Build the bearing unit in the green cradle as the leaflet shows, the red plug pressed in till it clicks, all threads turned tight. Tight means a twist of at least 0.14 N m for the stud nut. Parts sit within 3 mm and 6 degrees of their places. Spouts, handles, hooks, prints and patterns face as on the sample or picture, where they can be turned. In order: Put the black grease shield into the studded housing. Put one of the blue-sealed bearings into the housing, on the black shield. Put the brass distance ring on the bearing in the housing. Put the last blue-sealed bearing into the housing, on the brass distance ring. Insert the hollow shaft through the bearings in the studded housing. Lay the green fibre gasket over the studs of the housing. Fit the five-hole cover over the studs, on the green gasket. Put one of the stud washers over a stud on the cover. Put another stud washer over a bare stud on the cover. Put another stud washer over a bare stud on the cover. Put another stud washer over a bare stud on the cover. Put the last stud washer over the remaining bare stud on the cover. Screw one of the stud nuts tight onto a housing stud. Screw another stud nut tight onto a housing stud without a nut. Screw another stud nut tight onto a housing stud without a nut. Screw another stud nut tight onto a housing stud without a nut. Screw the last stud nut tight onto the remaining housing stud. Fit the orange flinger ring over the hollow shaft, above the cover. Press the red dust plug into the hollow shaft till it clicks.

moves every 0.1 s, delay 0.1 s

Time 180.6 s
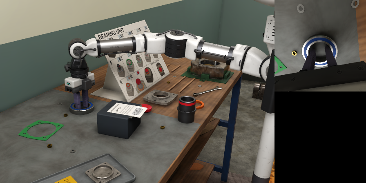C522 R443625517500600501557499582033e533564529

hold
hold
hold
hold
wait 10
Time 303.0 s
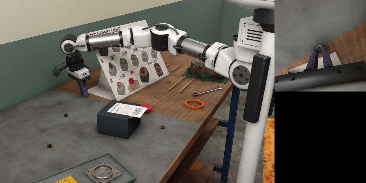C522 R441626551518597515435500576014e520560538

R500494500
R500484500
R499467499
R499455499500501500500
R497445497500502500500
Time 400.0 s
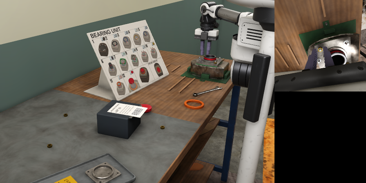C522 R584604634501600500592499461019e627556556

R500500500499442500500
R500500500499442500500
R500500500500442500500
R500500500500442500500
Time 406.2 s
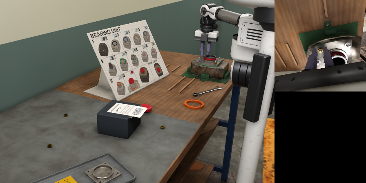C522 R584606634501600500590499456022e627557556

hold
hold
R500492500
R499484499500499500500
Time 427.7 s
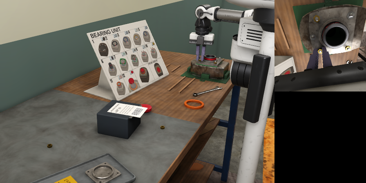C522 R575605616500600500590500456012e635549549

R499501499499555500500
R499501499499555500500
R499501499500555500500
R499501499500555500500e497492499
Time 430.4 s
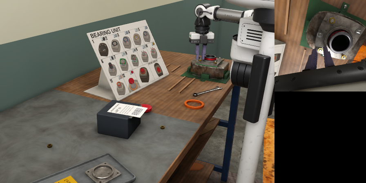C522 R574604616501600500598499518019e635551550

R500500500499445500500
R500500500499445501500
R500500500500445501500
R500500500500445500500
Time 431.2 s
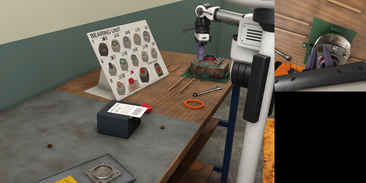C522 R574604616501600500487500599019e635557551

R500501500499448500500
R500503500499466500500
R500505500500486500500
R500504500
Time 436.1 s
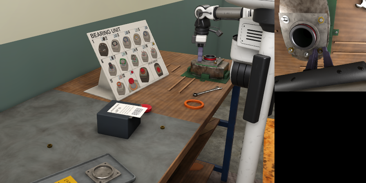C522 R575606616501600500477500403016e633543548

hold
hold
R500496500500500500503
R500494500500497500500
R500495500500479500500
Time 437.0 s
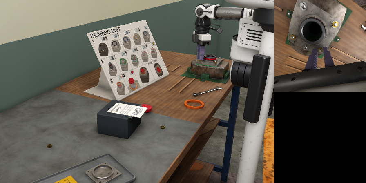C522 R575604616501600500532500405019e634545548

R500500500500445500500
R500500500500445500500
R500500500500445500500
R500500500500445500500
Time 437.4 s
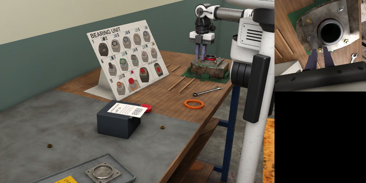C522 R575604616501600499592499462019e634549549

R500500500500445500500
R500500500500445500500
R500500500500445500500
R500500500500445500500
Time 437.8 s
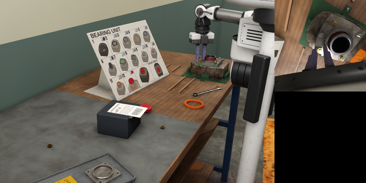C522 R575604616501600500596499527019e635552550

R500500500499445500500
R500501500499445500500
R500500500499445500500
R500500500500445501500
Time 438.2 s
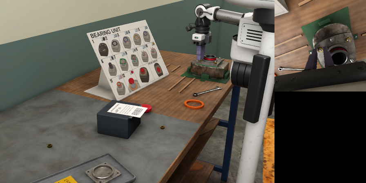C522 R575604616501600500551500586019e635555551

R500500500500445501500
R500500500500445500500
R500500500500445500500
R500500500499445500500
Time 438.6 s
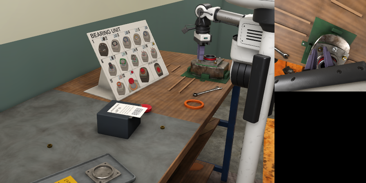C522 R575604616501600500478500597019e635557551

R500501500499448500500
R500503500500466500500
R500505500500486500500
R500504500
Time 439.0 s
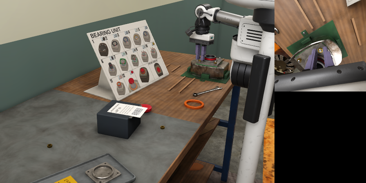C522 R575605616501600500428501569019e635559551

R500502500500500500500
hold
R500500500500500500492
hold
hold
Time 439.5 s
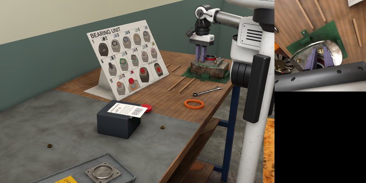C522 R575606616501600500427501568019e635560551

hold
hold
hold
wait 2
R500500500500521500500
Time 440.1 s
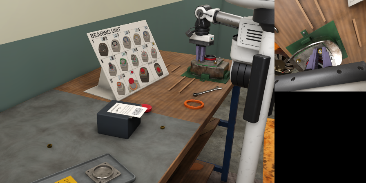C522 R575606616501600499427501568013e635560551

R500500500500542500500
R501500500501554500500
R501500500501555500500e501497499
R501500500500556500500
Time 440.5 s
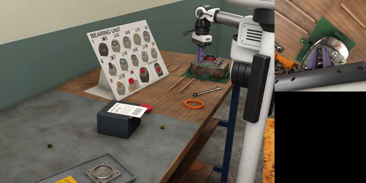C522 R575606616501600500474500596013e635558551

R500500500500555500500
R500500500500555499500
R500500500500555499500
R501500500500555500500
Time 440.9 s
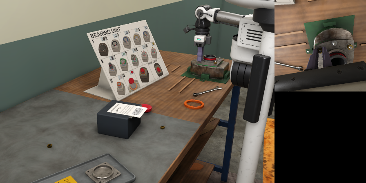C522 R575606616501600500548500588013e635557551

R501500500500555500500
R501500499500555500500e500495499
R501500499500555499500
R500500499500555499500
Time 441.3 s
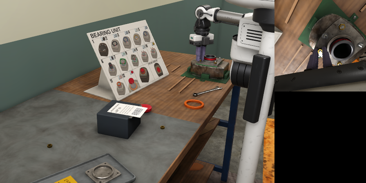C522 R575606616500600500595500531013e635554550

R500500499500556499500
R500500499500556500500
R500500499500555500500e499494499
R500500499500555500500
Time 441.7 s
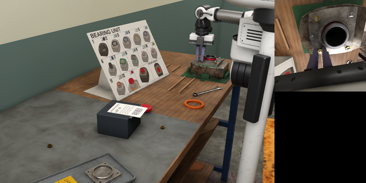C522 R575606616501600500590500456013e635551550

R500500499500555499500
R500500499500555499500
R500500499500555500500
R500500499500555500500
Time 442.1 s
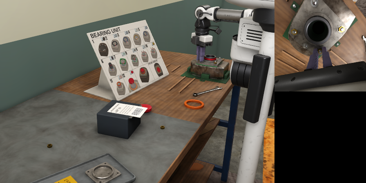C522 R575606616501600500535500406013e634548549

R500500500500552500503e498493499
R500500500499534500500
R500500500500514500500
hold
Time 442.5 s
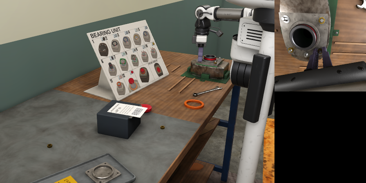C522 R575606616501600500477500403016e634545548

R500500500500500500500
hold
hold
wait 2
R500496500500500500503
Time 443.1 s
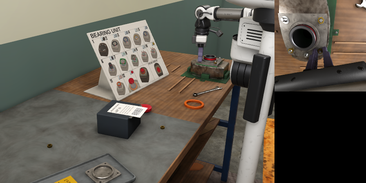C522 R575606616501600500477500403016e634545548

R500494500500496500500
R500494500500478500500
R500498500500458500500
R500500500500446500500
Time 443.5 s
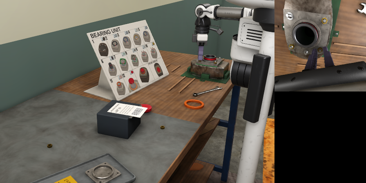C522 R575604616501600500496500400019e634544548

R500500500500444500500
R500500500500443500500
R500500500499443500500
R500501500499443500500
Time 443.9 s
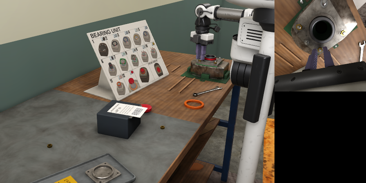C522 R575604616501600500567499426019e634548549

R500500500500443500500
R500500500500443501500
R500500500500443500500
R500500500500444500500
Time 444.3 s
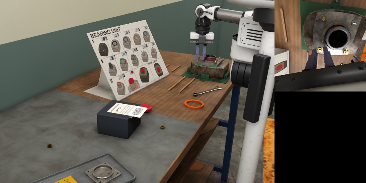C522 R575604616501600499600499495019e635552550

R499500500500443500500
R500500500499443500500
R500500500500443500500
R500500500500444500500
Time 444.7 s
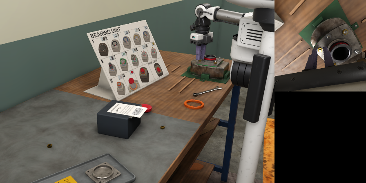C522 R575604616501600499574499567019e635554551

R500501500500447500500
R500503500499465500500
R500506500499485500500
R500505500
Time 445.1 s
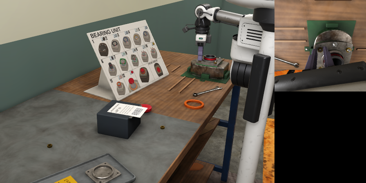C522 R575605616501600499523500597019e635557551

hold
hold
R500500500500500500481
hold
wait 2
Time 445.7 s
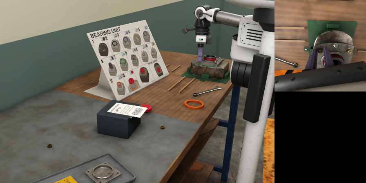C522 R575606616501600499523500597019e635557551

hold
hold
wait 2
R500500500500523500500
R500500500501545500500
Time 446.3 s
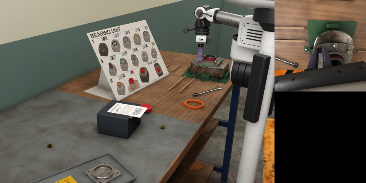C522 R575606616501600499524500597012e635557551

R500500500501557500500
R500500500501558500500e501498499
R500500500500559500500
R500500500500557500500
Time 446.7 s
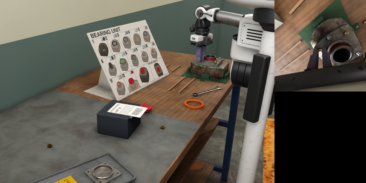C522 R575606616501600500585500552012e635556551

R500500500500547500500
R500500500500537500500
R500500500500530499500
R500500500500527499500
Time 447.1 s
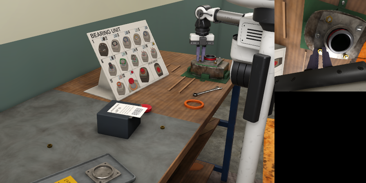C522 R575606616500600499600499494012e635554550

R500500500500518500500
hold
hold
hold
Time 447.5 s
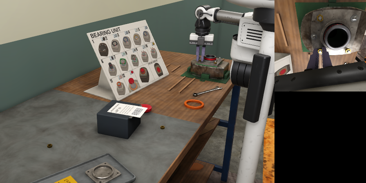C522 R575606616501600499597499474012e635553550

R500500500500501500510
R500500500500501500504
hold
R502500499500501499500
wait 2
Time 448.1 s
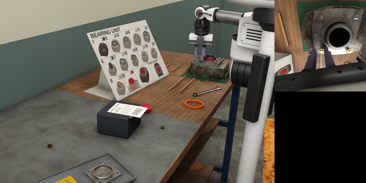C522 R574606616500600500597499474019e635553550

hold
hold
hold
R501492500
R500485498
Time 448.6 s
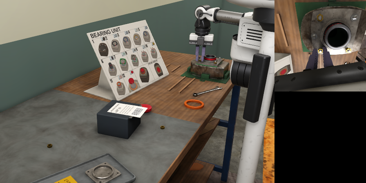C522 R574606616501600500596499473015e635553550

R495481493500499500500
R487486485500497500508
R476493474500494500500
R468497463500492500500
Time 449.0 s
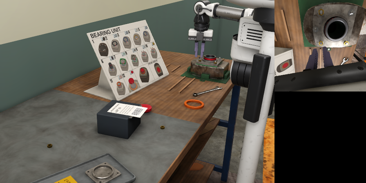C522 R571600612501600500597499476016e635550549

R463499457500491500500
R461500455499491500500
R460501455499490500500
R461500455499490500500
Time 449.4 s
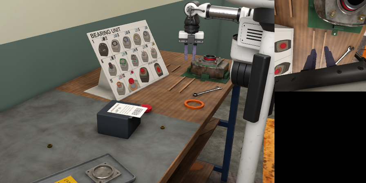C522 R556599595501600500599499488024e634547549

R461500454500490500500
R461500454500491500500e482498510
R461500455499491500500
R461500455499491500500
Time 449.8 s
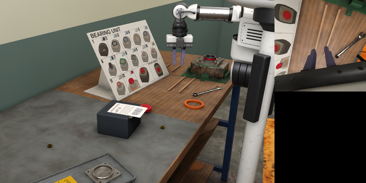C522 R541599577501600500600499501024e628545552

R461500455499490501500
R461500455500490501500
R461500456500490500500
R460500455500491500500
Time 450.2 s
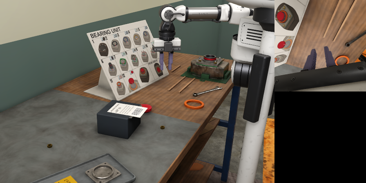C522 R525599559501600500599499515024e617543557

R461500455499491500500
R461500455499490501500e454500509
R461500455499490501500e450514512
R460500455500490500500e446514510
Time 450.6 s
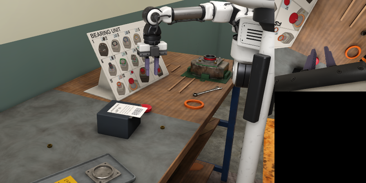C522 R509599541501600500596499528024e599540560

R460500456500491500500e444505503
R461499455500491500500e446497497
R461499455500491501500
R461500455500490501500
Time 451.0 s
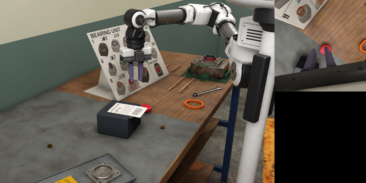C522 R493599522501600500591499540024e577543562

R461500455500490501500
R461500455499490500500
R460500456499491500500
R460501455500491501500
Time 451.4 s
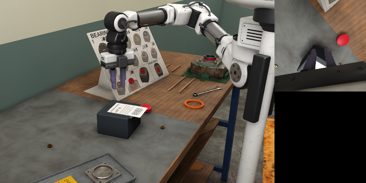C522 R477599504501600500585499553024e555542556

R461502455500490501500
R461504455500490501500e452508471
R461508456500490501500
R461512456500490501500
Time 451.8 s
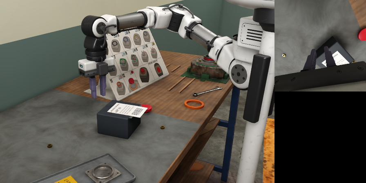C522 R462600486500600500577500563024e534543545

R462514457500490501500
R462517458500490501500
R463520458499490501500
R463523459499490501500
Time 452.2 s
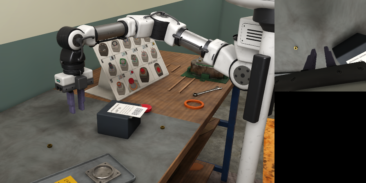C522 R446607469500600500568500574024e517548530

R465525461500491501500
R467526464500491501500
R475521472500493501500
R483515482500495501500
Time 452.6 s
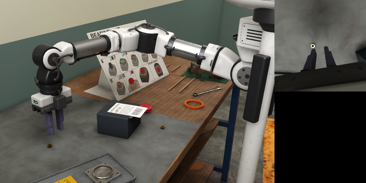C522 R433617453501600500557500582024e504555512

R492507493
R497503498
hold
hold
hold
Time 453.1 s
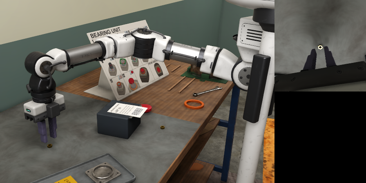C522 R430619450500600500555500584024e501558506

R500506501500499500500
R499512501
R499516501500499500500
R500513500500499500500
R501508500
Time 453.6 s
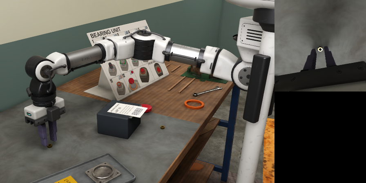C522 R430623450500600500554500584024e501560506

hold
hold
R500500500500500500486
hold
hold
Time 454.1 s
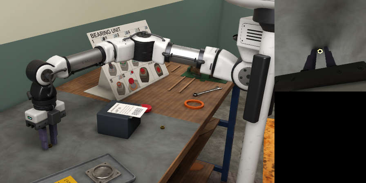C522 R430625450500600500553500585024e501561506

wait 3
R500500500500500500497
hold
hold
R500492501
R502484503500499500500
